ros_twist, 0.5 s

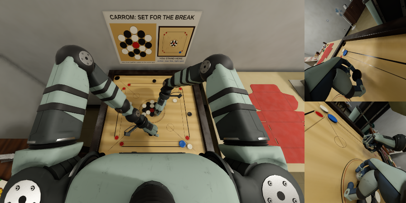R 404 -56 4, -1 0 -100, -86 51 1, 20, tips 13 17 91, 14 62 92, 6 37 62, -8 34 55. L 253 7 23, 0 0 -100, 38 92 0, 15, tips 14 -20 90, 14 -58 91, 6 -38 54, -8 -35 48. Base. Head 0 62. Camera 120 1 683, 47 0 -88, 0 -100 0

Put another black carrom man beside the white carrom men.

right_twist: {linear: {x: -0.016, y: -0.151, z: 0.038}, angular: {x: 0.00, y: -0.01, z: -0.21}}
right_gripper: {position: 0.021}
right_thumb: {thumb_x: 0.000, thumb_y: 0.000, thumb_z: 0.000}
right_index: {index_x: 0.000, index_y: 0.000, index_z: 0.000}
right_middle: {middle_x: 0.000, middle_y: 0.000, middle_z: 0.000}
right_ring: {ring_x: 0.000, ring_y: 0.000, ring_z: 0.000}
left_twist: {linear: {x: 0.096, y: 0.018, z: 0.002}, angular: {x: 0.00, y: 0.00, z: 0.38}}
left_gripper: {position: 0.000}
left_thumb: {thumb_x: 0.000, thumb_y: 0.000, thumb_z: 0.000}
left_index: {index_x: 0.000, index_y: 0.000, index_z: 0.000}
left_middle: {middle_x: 0.000, middle_y: 0.000, middle_z: 0.000}
left_ring: {ring_x: 0.000, ring_y: 0.000, ring_z: 0.000}
cmd_vel: {linear: {x: 0.000, y: 0.000}, angular: {z: 0.000}}
head: {pan: 0.00, tilt: 0.00}
